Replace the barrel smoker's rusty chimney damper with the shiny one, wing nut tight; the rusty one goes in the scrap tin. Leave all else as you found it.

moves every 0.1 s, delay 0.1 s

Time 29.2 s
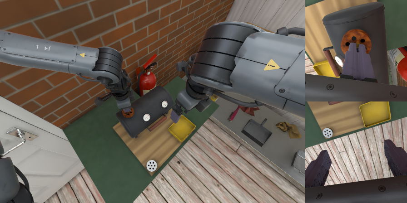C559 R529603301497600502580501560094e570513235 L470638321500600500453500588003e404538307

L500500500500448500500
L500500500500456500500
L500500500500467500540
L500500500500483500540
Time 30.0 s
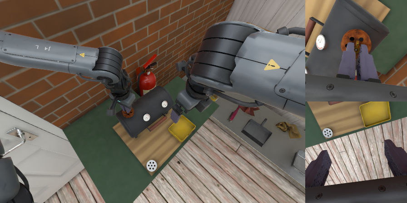C559 R529603301497600502580501560094e570513235 L470638321500600500422500562031e404538307

L500500500500549500500
L500500500500553500500
L500500500500554500500
L500500500500554500500e503495498
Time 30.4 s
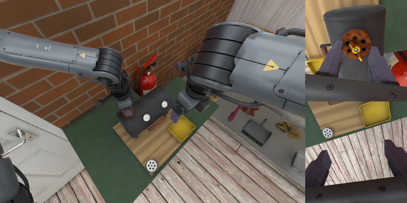C559 R529603301497600502580501560094e570513236 L470638321500600500491500600046e405536306

L500500500500554500500
L500499500500554500500
L500499500501553500500e503492497
L500500500500553500500
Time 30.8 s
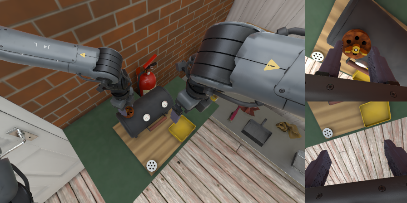C559 R529603301497600502580501560094e570513235 L470638321500600500559500581046e406533305

L500500500500554500500e504494498
L500500500500554500500
L500500500500554500500
L500500500500554500500e504494498
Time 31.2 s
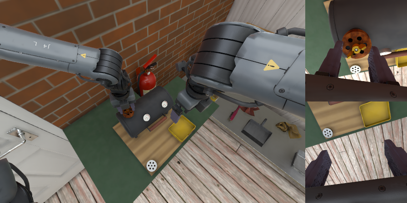C559 R529603301497600502580501560094e570513236 L470638321500600500599500511046e408529304

L500500500500554500500e498503501
L500500500500554500500e498504501
L500500500500553500500
L500500500500553500500e500500500
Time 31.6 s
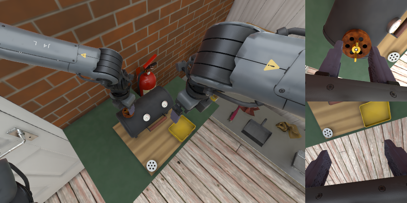C559 R529603301497600502580501560094e570513235 L470638321500600500575500434046e409529304

L500500500500554500500e497504502
L500500500500554500500
L500500500500554500500e502497499
L500500500500554500500e497504501
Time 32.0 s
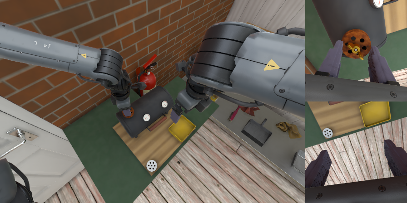C559 R529603301497600502580501560094e570513236 L470638321500600500502500400046e409529304

L500500500500554500500
L500500500500554500500e502496498
L500500500500554500500e498502501
L500500500500553500500e497504502
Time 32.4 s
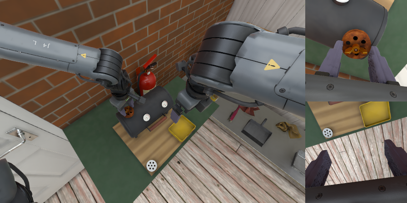C559 R529603301497600502580501560094e570513235 L470638321500600500428500431046e408529304

L500500501500551500460
L500500500500541500460
L500500500500529500460
L500500500500515500500
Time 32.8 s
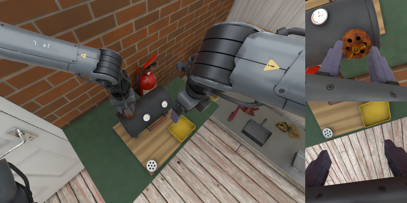C559 R529603301497600502580501560094e570513236 L470638321500600500401500489044e409528303

hold
L500500500500500500463
hold
hold
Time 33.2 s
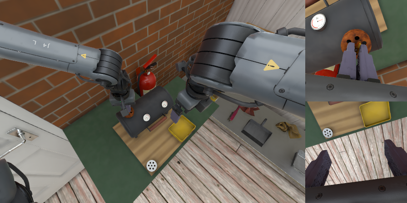C559 R529603301497600502580501560094e570513236 L470638321500600500400500490003e409528303

hold
L500499500500487500500
L500499500500471500500e496506502
L500499500500459500500
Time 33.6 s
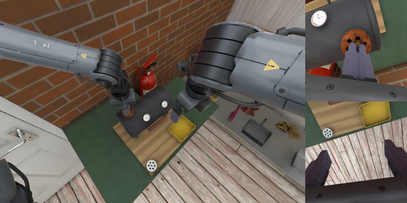C559 R529603301497600502580501560094e570513236 L470638321500600500408500461003e409529304

L500498500500451500500
L500498500500448500500e495508503
L500499500500447500500
L500500500500446500500
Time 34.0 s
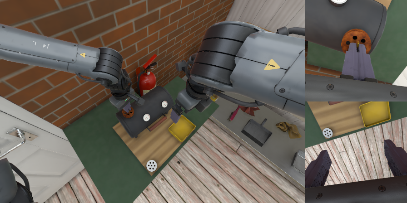C559 R529603301497600502580501560094e570513235 L470638321500600500463500407003e407532305

L500500500500446500500e495508503
L500500500500447500500
L500500500500447500500
L500500500500447500500
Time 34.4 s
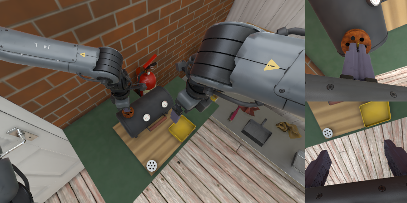C559 R529603301497600502580501560094e570513236 L470638321500600500534500406003e405535306

L500500500501447500500e495507502
L500500500501447500500
L500500499500446500500
L500500500500446500500
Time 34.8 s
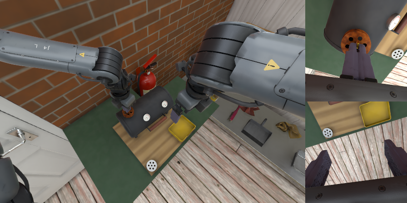C559 R529603301497600502580501560094e570513235 L470638321500600500596500471003e404537307

L500500500500447500500e500499500
L500500500500447500500
L500499500500447500500
L500500500500446500500
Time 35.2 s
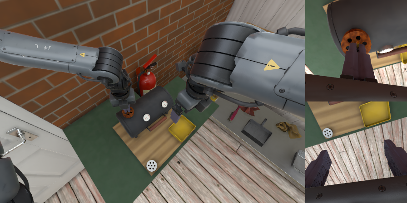C559 R529603301497600502580501560094e570513236 L470638321500600500587500550003e404538307

L500500500500446499500e500498499
L500500500500447500500
L500500500500447500500
L500500500500446500500
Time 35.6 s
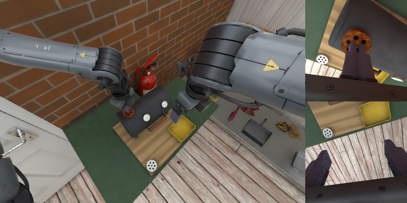C559 R529603301497600502580501560094e570513236 L470638321500600500523500597003e404538307

L500500500500446500500e501498499
L500500500500447500500
L500499500500447500500
L500499500500447500500
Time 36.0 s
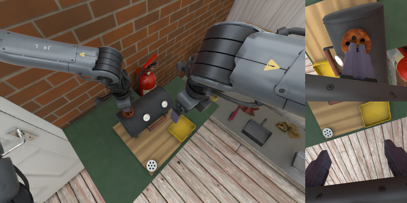C559 R529603301497600502580501560094e570513235 L470638321500600500453500588003e404538307

L500500500500448500500
L500501500500455500500
L500500500500466500500
L500500500500481499500
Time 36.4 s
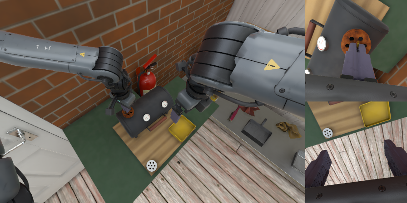C559 R529603301497600502580501560094e570513235 L470638321500600500407500537003e404539307

L500500500
hold
hold
L500498500
L500497500
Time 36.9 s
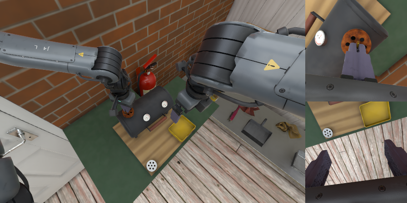C559 R529603301497600502580501560094e570513235 L470638321501600500406501535003e403539307

hold
hold
hold
R492503502502501501486 L500493500
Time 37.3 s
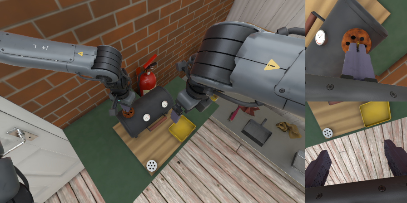C559 R529603301497600502580501560094e570513235 L470637321501600500406500535003e403539307

R483508504504501503500 L500487500
R472513506507502504500 L498484500
R464517509510503505500 L494484500
R457519511511503507500 L483485499500500501500e487487488
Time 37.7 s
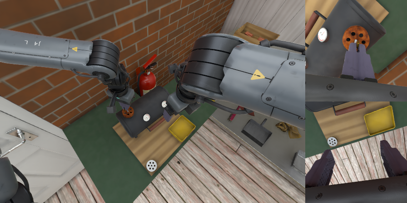C559 R517609304492599513582499557080e570517239 L469630321501600500406500535003e401536305

R455520511511504507500 L473485500e477488483
R455520511512504507500 L462485500e466493477
R455521510512504507500 L454485499e463492471
R455520510512504508500 L454485498e465489467
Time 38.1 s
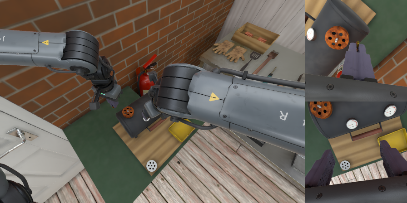C559 R495619309482593533586499551080e566525247 L450623321500600500406500535003e387532294

R455520511512503508500 L457486499e472488467
R457520513511503507500 L468489499e481490474
R459520516510503506500 L479492500e490491483
R466521520508502504500 L489496500e496494491
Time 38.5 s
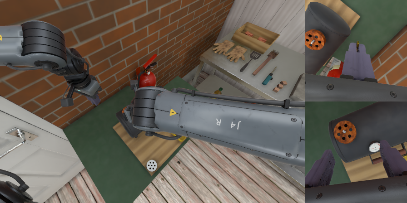C559 R476628316474584547588500547080e556533255 L438619320500600500406500535003e378528283

R473521523506502503500 Le499498497
R483516520
R491511515e490515507
R497506508e498510504
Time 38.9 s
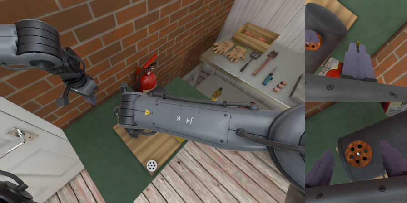C559 R469634323474582551589500546080e547542259 L437619320500600500406500535003e378527282

hold
R501500500
hold
R501501500501500500495
R500506500e503510503
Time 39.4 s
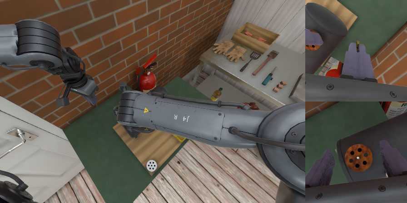C559 R469634323474582551589500546080e547543260 L437619320500600500406500535003e378527282

R500512500e505519506
R500514500e503516505
R500513500
R500512500
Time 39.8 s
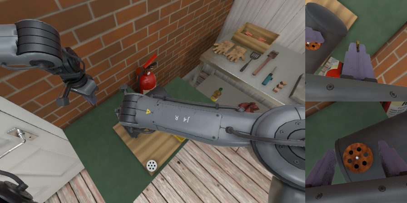C559 R469640323474581552589500546075e548549262 L437619320500600500406500535003e378527282

R500511500
R500506500
hold
hold
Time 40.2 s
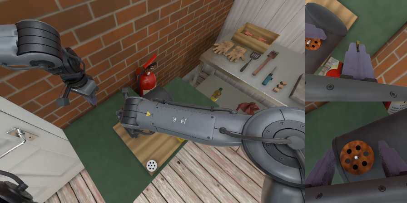C559 R469643323474581552589500546075e548551262 L437619320500600500406500535003e378527282

R500500501500500500460
R500500500500500500460
R500500500500500500460
R500500500500500500460
R500500500500500500460
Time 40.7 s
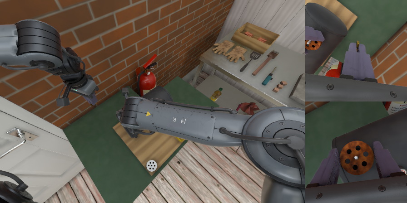C559 R469643323474581552589500546056e548551262 L437619320500600500406500535003e378527282

R500500500500500500490
R500500500500500500490
R500500500500500500490
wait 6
R500494500
R500487500
R501484500
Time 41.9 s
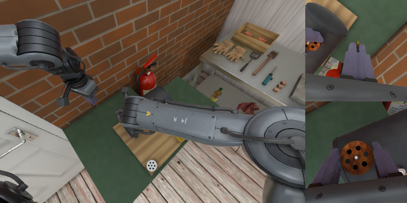C559 R469640323474581552589500546055e549550262 L437619320500600500406500535003e378527282

R502485500
R505486500
R510487500
R522491499499501500500
